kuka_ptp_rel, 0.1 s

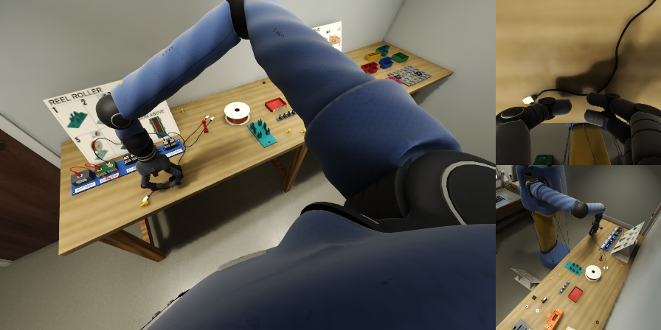R joints 96 14 -113 109 -67 3 -80, 611 62 882, -8 1 -100, -10 -99 0, 21, tips 0 -22 159, 15 22 161, -15 20 160. Torso joints 755. Base. Camera 120 -40 1559, 50 -29 -82, -50 -87 0

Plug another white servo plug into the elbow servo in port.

PTP_REL {A1 0.52, A2 -0.28, A3 0.49, A4 -0.60, A5 -0.42, A6 0.89, A7 -0.21}
GRIP(20.0)
